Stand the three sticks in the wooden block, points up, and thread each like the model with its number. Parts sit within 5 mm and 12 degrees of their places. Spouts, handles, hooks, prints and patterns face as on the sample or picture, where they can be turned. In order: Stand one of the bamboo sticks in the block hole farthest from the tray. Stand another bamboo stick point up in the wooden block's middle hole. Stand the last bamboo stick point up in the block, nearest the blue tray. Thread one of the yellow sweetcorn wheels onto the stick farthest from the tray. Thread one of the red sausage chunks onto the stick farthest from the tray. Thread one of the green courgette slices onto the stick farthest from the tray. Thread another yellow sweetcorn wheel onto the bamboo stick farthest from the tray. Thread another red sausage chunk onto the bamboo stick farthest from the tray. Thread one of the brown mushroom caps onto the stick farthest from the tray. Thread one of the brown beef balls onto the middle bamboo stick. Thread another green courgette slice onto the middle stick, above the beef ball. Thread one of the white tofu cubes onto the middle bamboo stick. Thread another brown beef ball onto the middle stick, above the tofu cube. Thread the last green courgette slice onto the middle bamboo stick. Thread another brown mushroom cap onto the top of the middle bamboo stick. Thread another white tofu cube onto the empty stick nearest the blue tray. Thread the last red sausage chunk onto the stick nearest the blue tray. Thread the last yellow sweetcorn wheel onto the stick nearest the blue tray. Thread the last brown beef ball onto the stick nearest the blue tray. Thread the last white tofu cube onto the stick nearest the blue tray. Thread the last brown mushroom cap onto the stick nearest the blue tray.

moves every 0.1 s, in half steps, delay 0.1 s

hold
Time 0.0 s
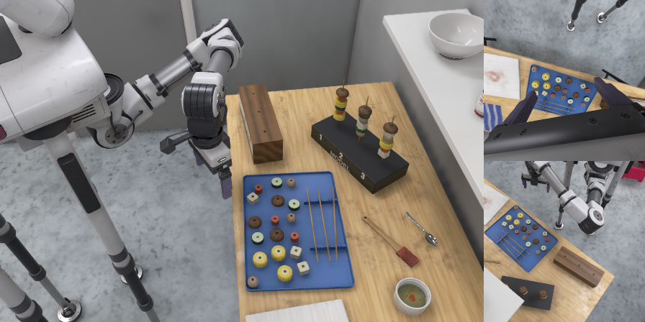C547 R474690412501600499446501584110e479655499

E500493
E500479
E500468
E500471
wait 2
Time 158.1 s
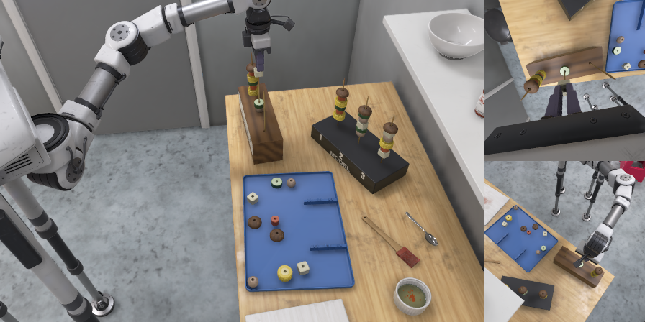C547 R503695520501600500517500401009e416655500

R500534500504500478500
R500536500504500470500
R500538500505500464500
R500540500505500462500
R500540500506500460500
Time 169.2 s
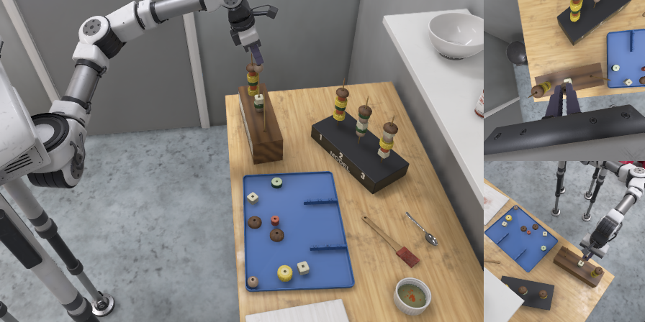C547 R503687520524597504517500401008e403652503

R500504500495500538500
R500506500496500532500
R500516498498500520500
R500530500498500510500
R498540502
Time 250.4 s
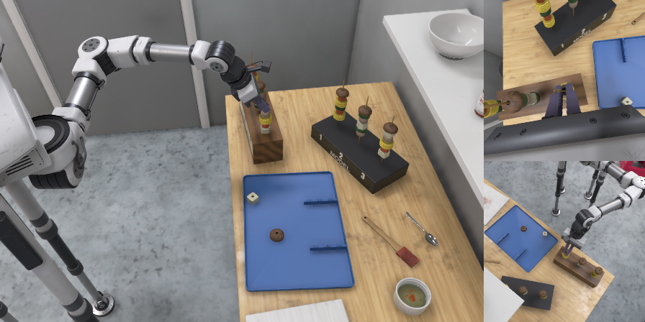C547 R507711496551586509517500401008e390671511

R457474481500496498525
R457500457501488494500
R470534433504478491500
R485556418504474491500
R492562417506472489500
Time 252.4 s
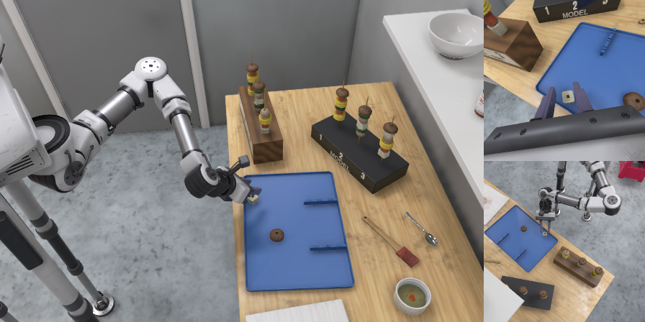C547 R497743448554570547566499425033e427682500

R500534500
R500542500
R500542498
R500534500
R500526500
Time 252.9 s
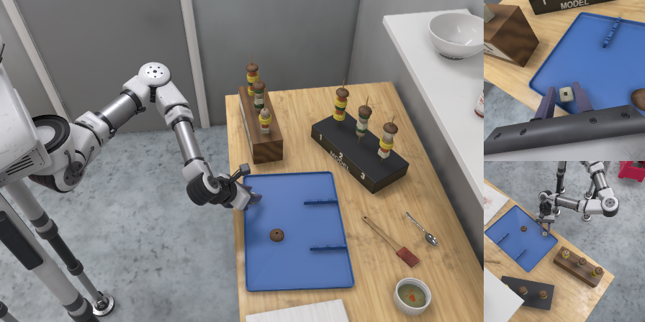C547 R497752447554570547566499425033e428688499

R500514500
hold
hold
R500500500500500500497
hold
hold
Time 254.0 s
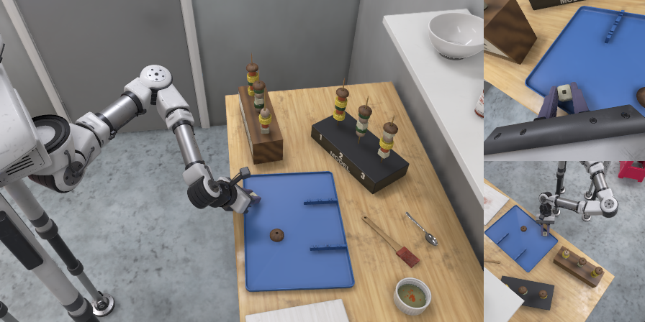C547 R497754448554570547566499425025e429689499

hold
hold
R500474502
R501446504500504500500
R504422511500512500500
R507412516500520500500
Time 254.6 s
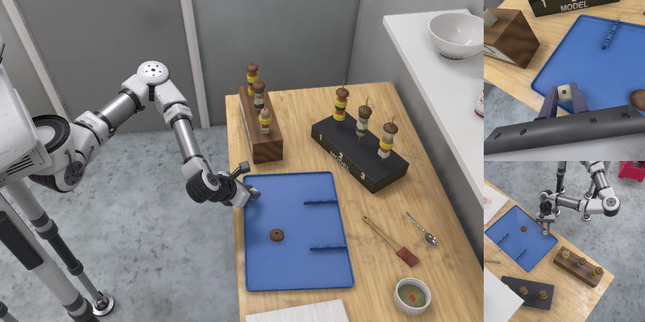C547 R497744448555570545564499423025e425683501

R512406525500528500500
R513404529500534500500e410434532
R514402531500538500500e403438526
R513402529500538500500e402450524
R513404529500536500500e409460517
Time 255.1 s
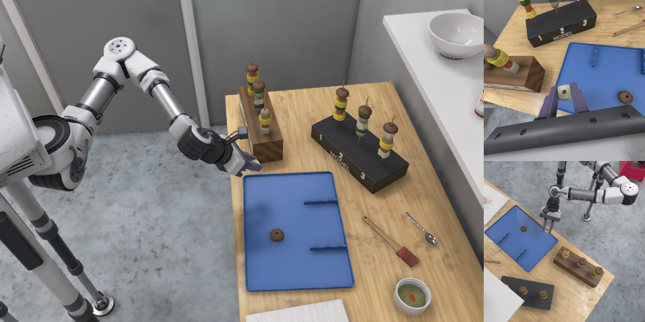C547 R500720455566570528539500408025e404668508

R513408529500534498500
R510422524500530498500
R506440520500524500500
R504468509500514500500
R503488505
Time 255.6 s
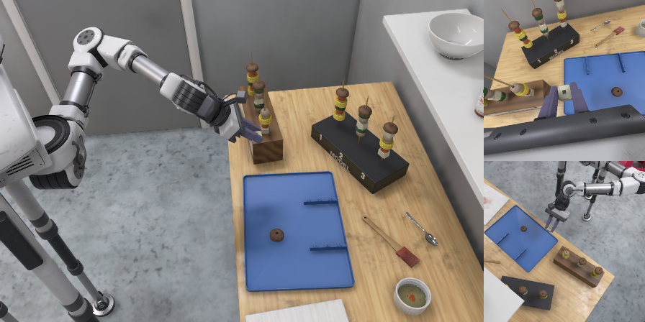C547 R502702461570570512517500401025e389663509

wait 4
R500502500
hold
R500502500
hold
hold
hold
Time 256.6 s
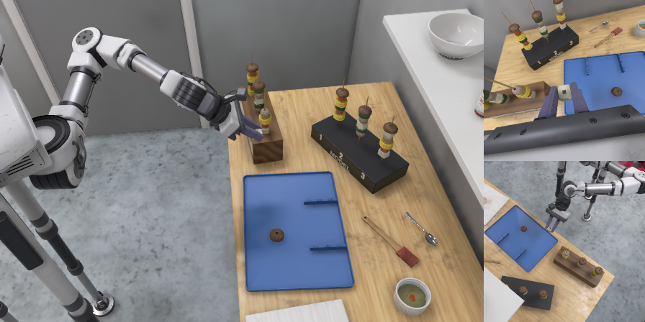C547 R502702461571570512516500401025e389664509

R497488518
R492474539
R490458561
R488450571
R487448577
R488450575
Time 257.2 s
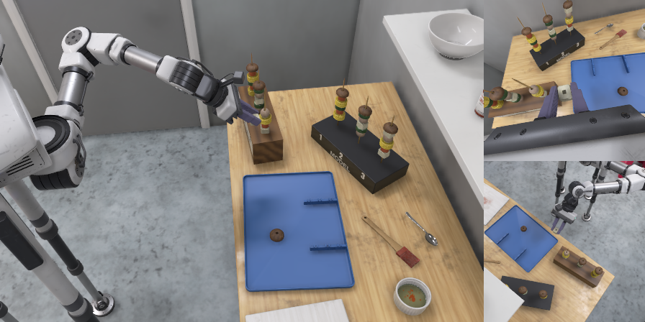C547 R500694474570570512516500401025e378663510

R490458563
R493468548
R497484528
R498494510
hold
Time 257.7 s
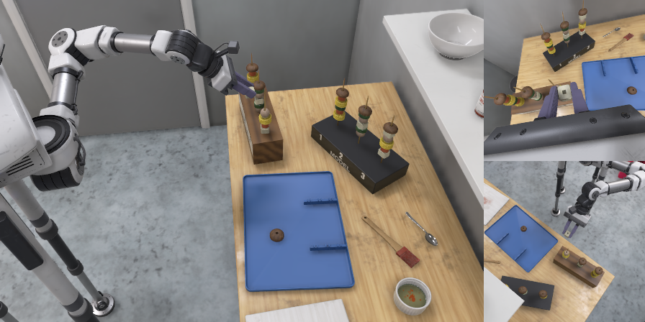C547 R497686486570570512516500401025e373663510

hold
hold
hold
R502498500
hold
hold
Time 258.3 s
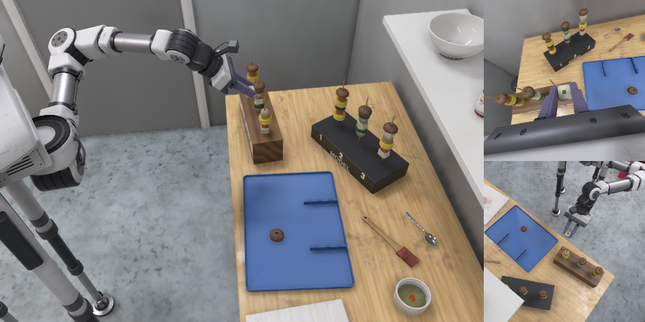C547 R498685486570570512516500401025e374663510

hold
R517502516500510500500
R536504533500520500500
R548506548498526500500
R546508548500526500500
R532518533500518500500
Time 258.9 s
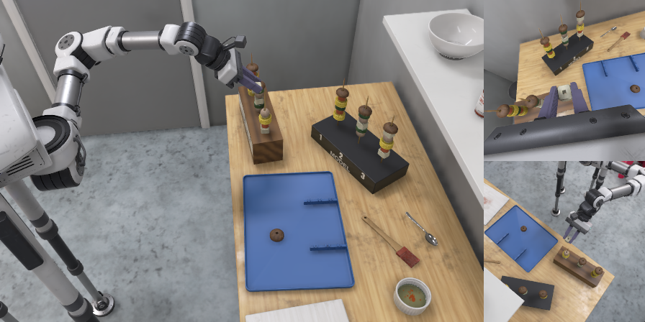C547 R505686493571570502503500400025e379670512

R517530518500510500500
R507536507
R502534502
R500522500500492500500
R500508500500486500500
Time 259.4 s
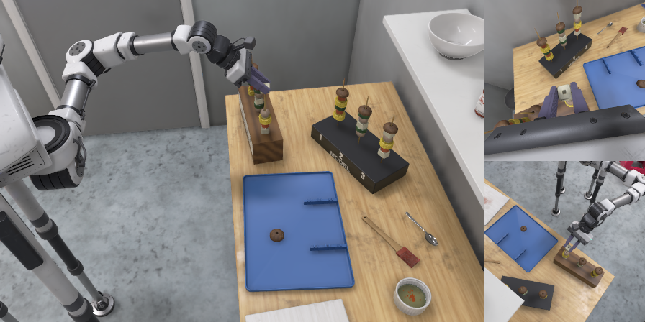C547 R508693497571570497496500400025e380675512

R500500502500482500500
R500500502500480500500
R500500502500480500500
R500500500500484500509
hold
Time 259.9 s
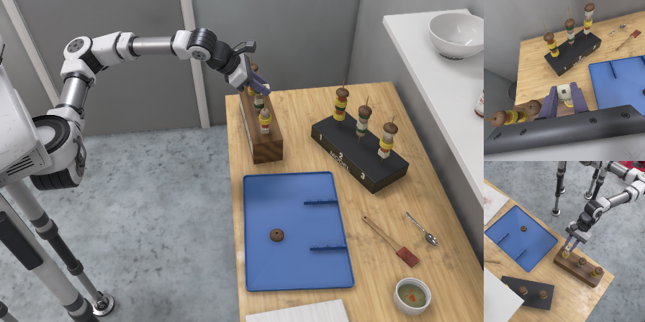C547 R508694497571570509513500401025e381670512

hold
hold
hold
hold
R498492500500500510500
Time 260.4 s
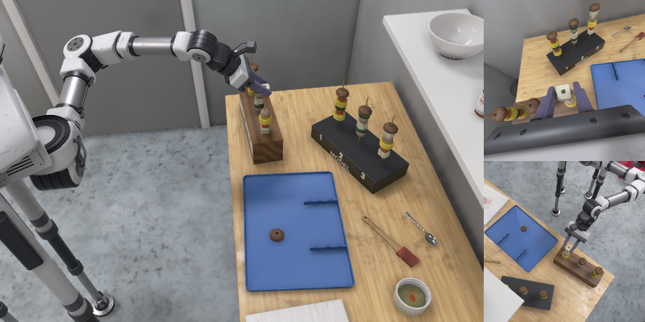C547 R508694497571570510515500401034e381670512

R496484501498498520500
R496474499496498530500
R494472499495500536476
R494472499494500540500
R494478499492500539500
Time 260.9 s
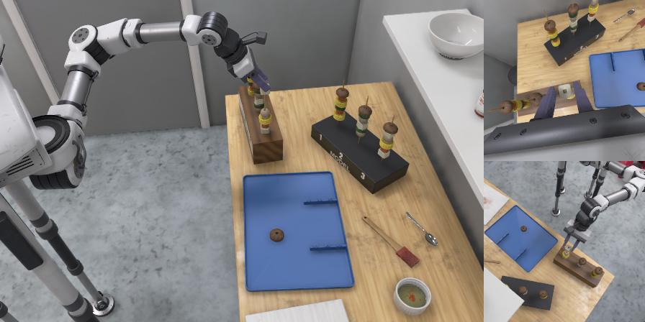C547 R507688497550586508515500401028e391659508

R496490499492498539500
R500500500495498538500
R502504500497500538500
R500504500495500538500
R500504500495498538500
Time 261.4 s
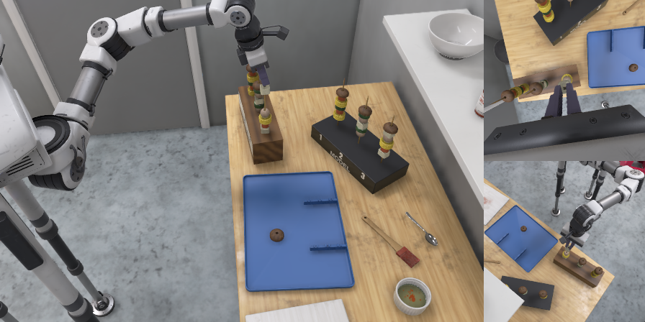C547 R507687497519598503516500401009e408652501

R500506500496498534500
R500514498498500522500
R500524500498500512500
R498534502
R500540500
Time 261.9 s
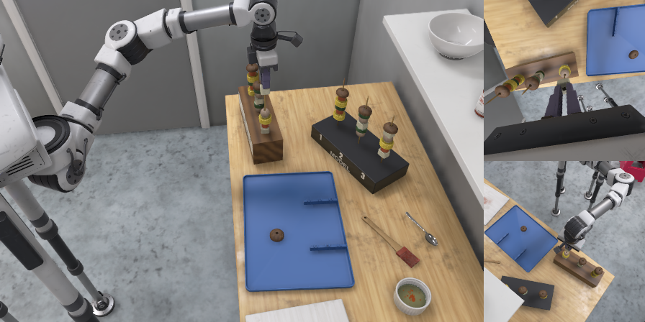C547 R506692496501600500517500401009e418653497

R498548500
R500552498
R498552498
R498550498
R498542500
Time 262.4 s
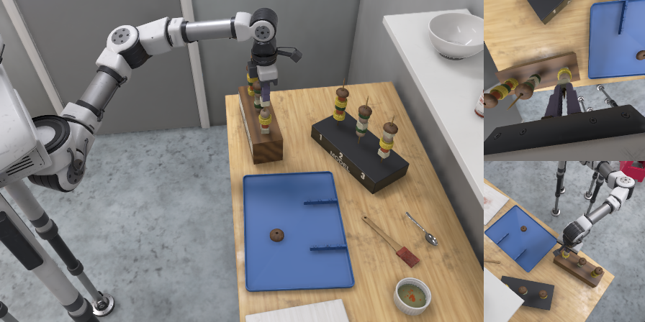C547 R506704496501600500517500401009e416659500

R498530500
R500516500
R500506500
hold
hold
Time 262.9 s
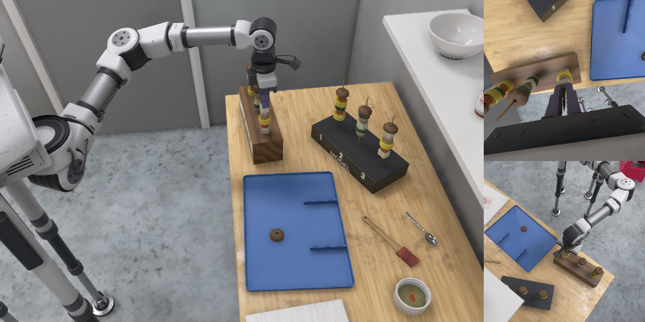C547 R506708496501600500517500401009e416660501

R500496500
R496490499
R473484493
R447486480500500498540
R447506449502500488540
R464530420504500480540
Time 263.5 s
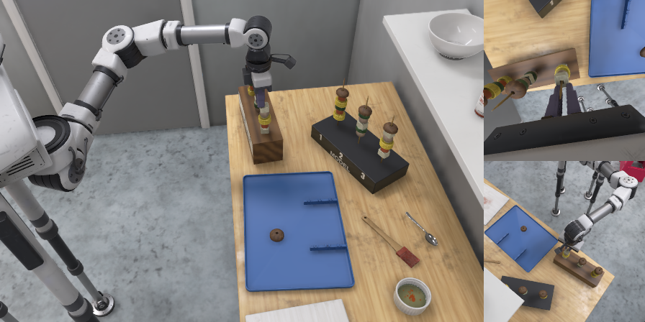C547 R499705493502600500517500401009e407658504

R487546400505500474540
R500550396503500472538
R508550394504500470500
R512552396503500472500
R516552395503500472500
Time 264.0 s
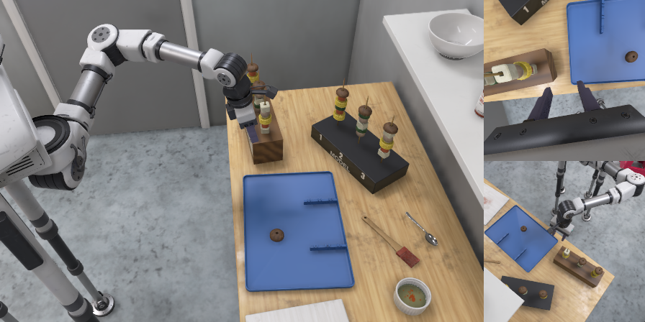C547 R498717468526596505517501401050e403660506

R520552396504500470500
R524550395504500470500
R528550397504502470500e567526482
R532550398504500470500e578536478
R534548399504500470500
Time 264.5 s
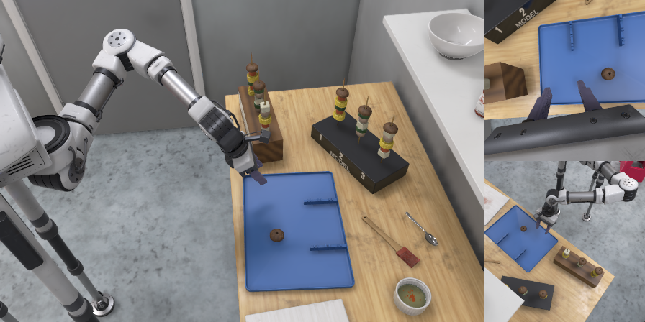C547 R504730442550586508516500401050e418665502

R536546399504500470500
R535546405505500473500
R530540418505500476500
R522530437502500480500
R513516466
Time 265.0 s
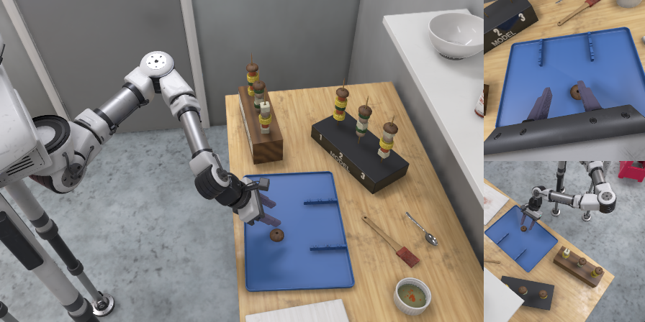C547 R512742418568572512517500401050e439677490

hold
hold
hold
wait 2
R500518500
R500536500e507518493
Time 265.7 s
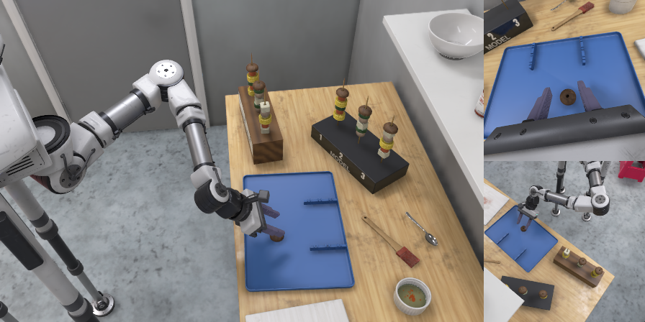C547 R513743415570570511517499401050e440679490

R500544500e507522495
R500542500e507524493
R500534500e505518497
R500526500e506516499
R500514502
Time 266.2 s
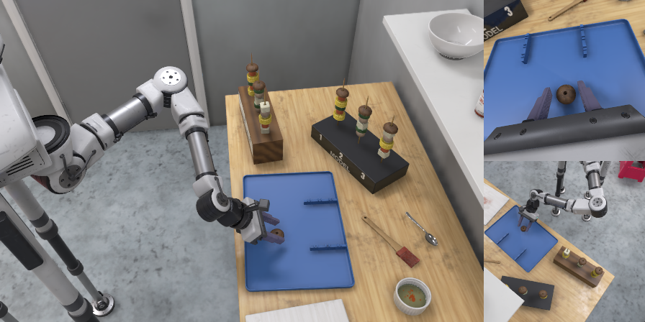C547 R513753415570570511517499401050e442684489

hold
hold
R500500500500500500497
R500500500502500500496
hold
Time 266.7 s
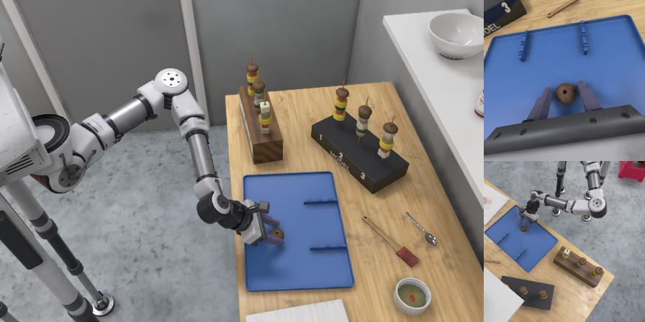C547 R513754415570570512517500401046e442685489

R500500500500500500497
hold
R500500500500500500497
hold
R500500500500500500497
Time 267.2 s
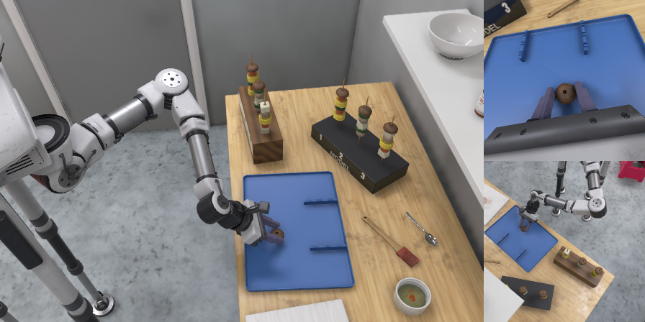C547 R513754415570570512517500401040e442685488

hold
hold
hold
R500500500500500500497
R500500500500500500496
hold
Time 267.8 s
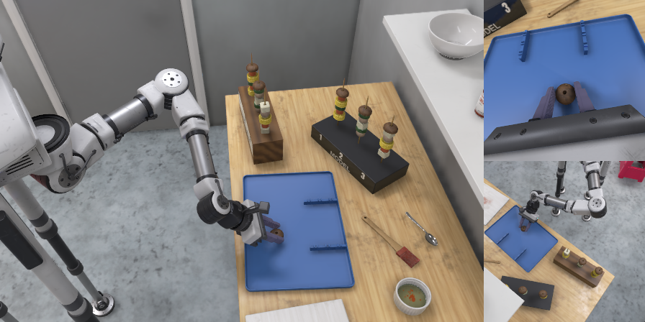C547 R513754415570570512517500401035e442685489

hold
R500472502
R498446508500500500496
R494426529500500500509
R490426551e446442536
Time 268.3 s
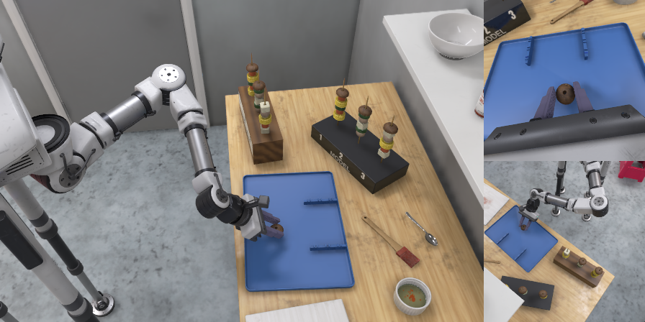C547 R513745418570570512517500401034e439679491

R486426571500500500497e426436545
R483428578
R482430582
R482432582500500500509
R484430582500500500497e403452530
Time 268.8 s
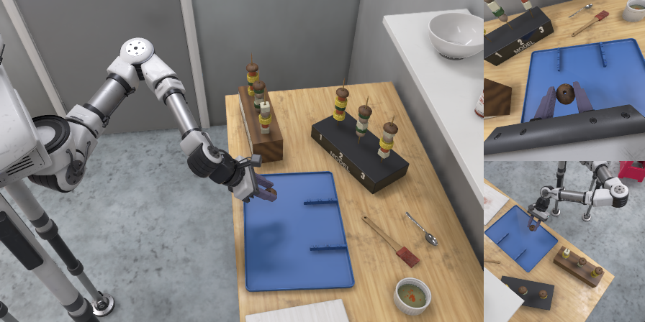C547 R508727437570570512517500401033e417665502

R484430582e402452524
R482430582e402464520
R482432582500500500509e408500523
R484432582500500500509e413510520
R484432582
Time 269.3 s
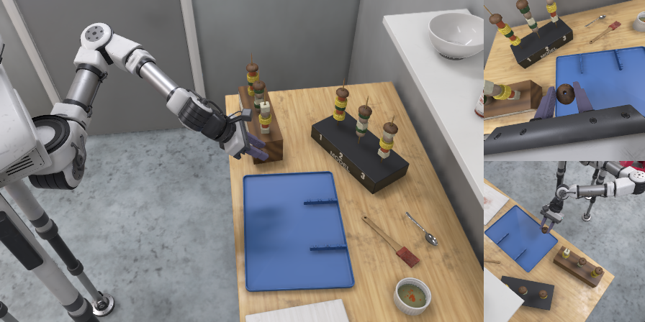C547 R504709458570570511516500401033e393660508

R484430582500500498497
R484430582
R484432582
R485436579500498500496
R485446566500500500509
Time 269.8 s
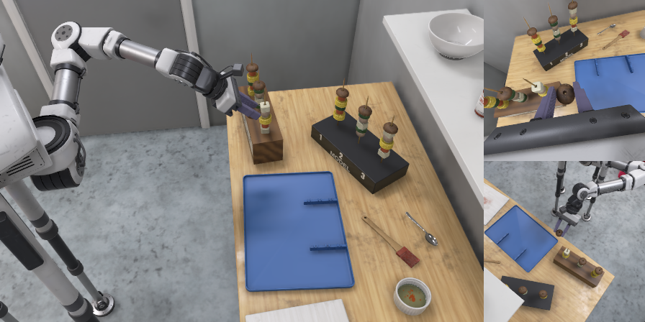C547 R499692479571570512516500401033e375658508

R490458551
R495476527
R498492510500498500497
R500500500500498500496
R500500500502500500509
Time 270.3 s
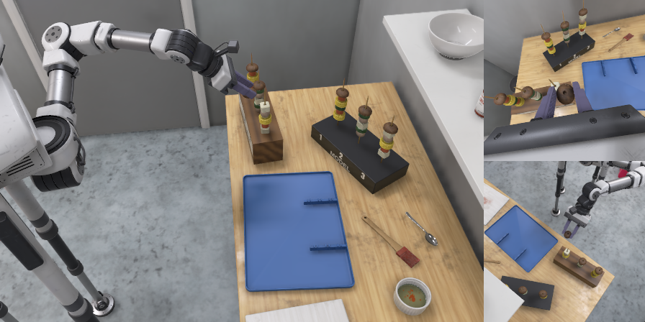C547 R497686486571570512517500401032e372658508

R500500498502500500509
R500500500500500500509
hold
R500500500500500500497
R500500498500500500500
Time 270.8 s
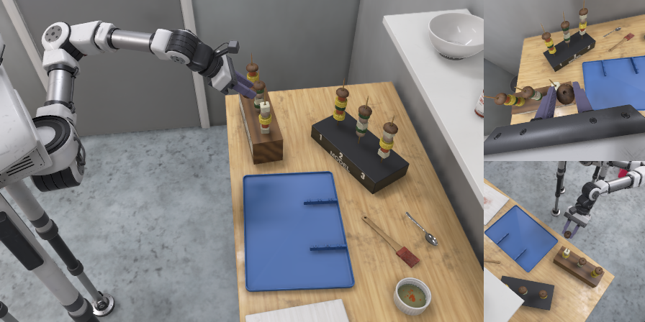C547 R497686486570570512517500401033e372657508

hold
R500500500500500500509
hold
R500500500500500500497
R510502512500500500509
R529502530500500500509
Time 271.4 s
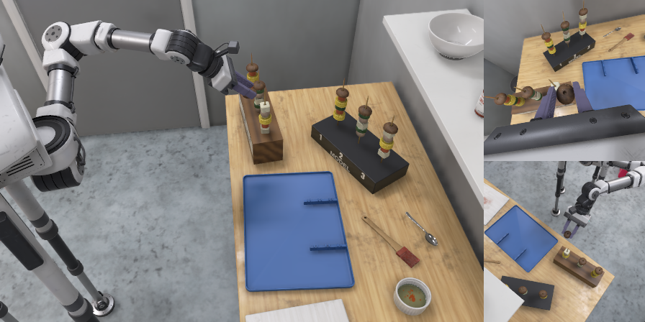C547 R498686486570570512517500401033e372658508

R544504545500500500509
R551506553500500500509
R540514544500500500509
R523526527500500500509
R508534510500500498509
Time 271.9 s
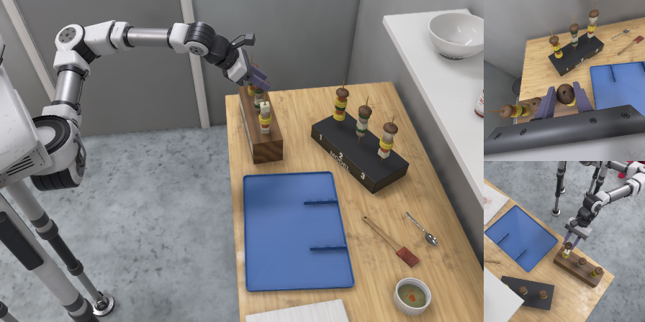C547 R508689497570570512516500401033e380661509

R504536503500500498509
R500526500500500500515
R500520500
hold
hold
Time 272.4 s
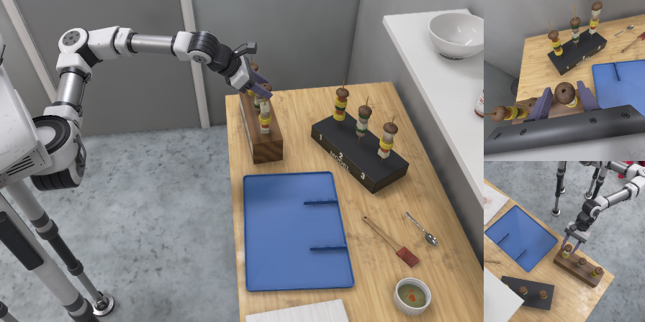C547 R508694497570570512516500401048e380664510

hold
hold
R498492500498500510500
R496484501496500522500
R496476499496500530500
R496474499495500536461
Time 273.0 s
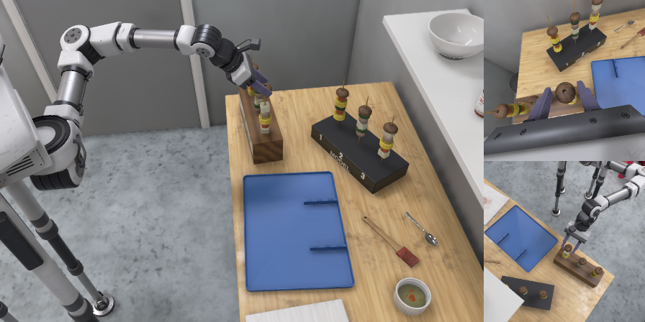C547 R508692497561578510516500401048e384659509

R496476499494500540500e563464481
R496480499494500540500e572486485
R498492500494500540500e574494484
R500502500494500540500e576490478
R500504500494500540500
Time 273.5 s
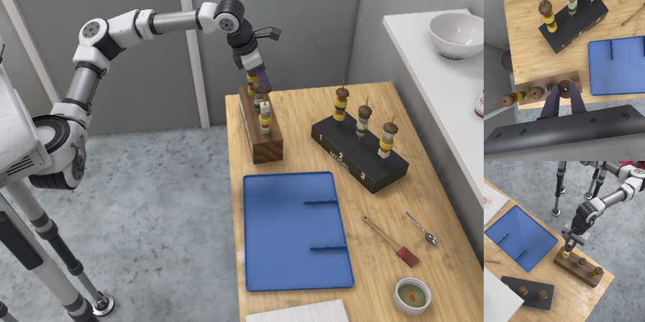C547 R507688497531595505516500401008e402654504

R500504500494498540500
R500504500495498536500
R500506500496500532500
R500516500496500520500
R500528498498500510500
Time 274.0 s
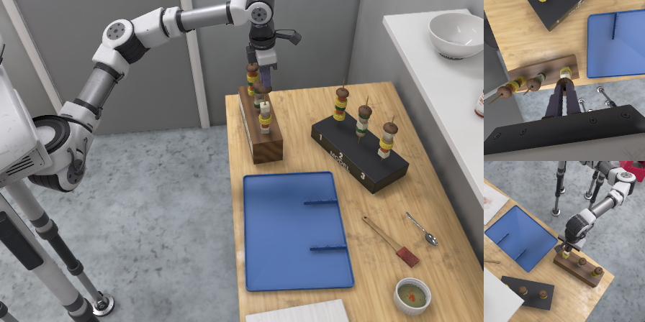C547 R507690497503600500517500401008e418652497

R498538500
R498548500
R498554500
R496554497
R494548497
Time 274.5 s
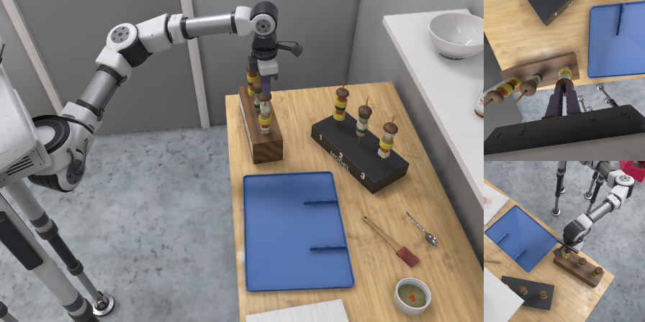C547 R507699496501600500517500401008e417656499

R496538497
R498524500
hold
hold
hold
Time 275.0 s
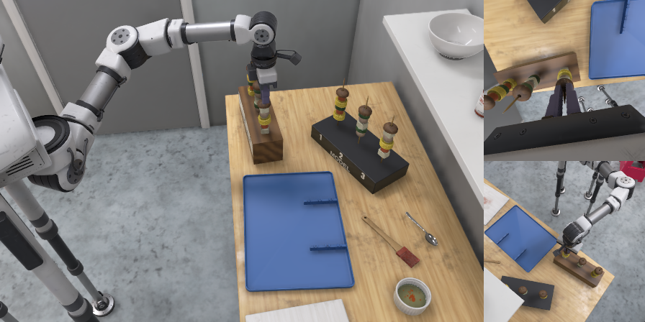C547 R506703496501600500517500401008e416658500

R500500500
R496492499
R476486497
R452482495501500496540
R435484500503500486540
R430488505505500476540
R435492510504500468540
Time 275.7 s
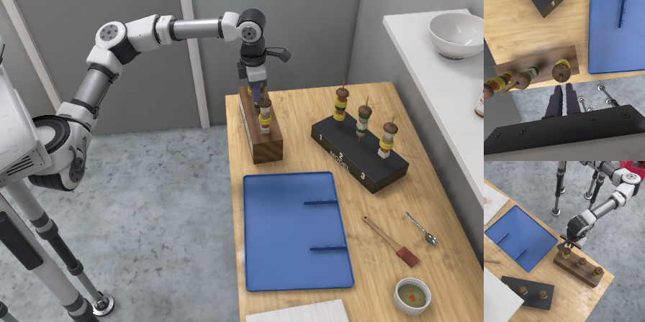C547 R496700495507600502517501401008e400655505

R447494512504500466540
R455496514505500464540
R457496514505500464540
R456494516505500464540
R456494516505500464540
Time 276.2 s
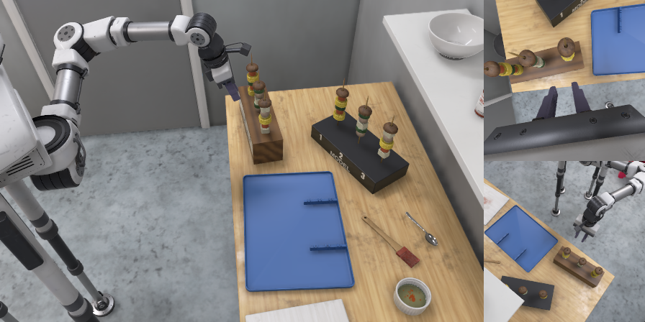C547 R483698499537593507517501401043e371661509

R457494514504500466531
R457494512504500466500
R465494512503500472500
R474494509504500478500
R487496506502500488500
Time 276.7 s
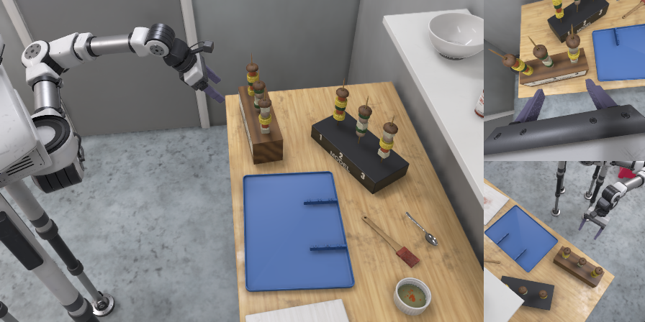C547 R473697502561578511517500401080e348673506

R494500501
hold
hold
hold
hold
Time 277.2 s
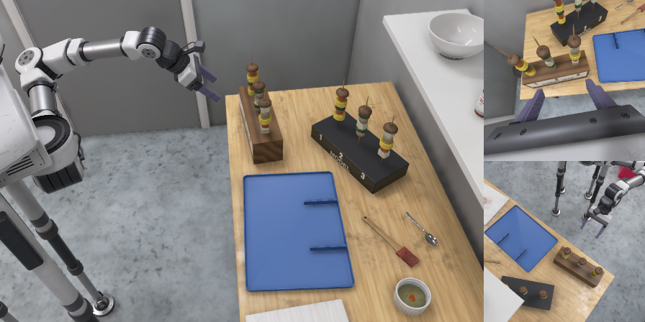C547 R471697503564576511517500401080e347675506

hold
hold
hold
hold
hold
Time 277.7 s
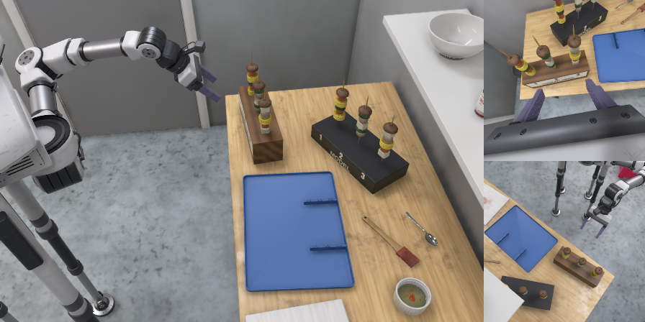C547 R471697503564576511517500401080e347674506

done
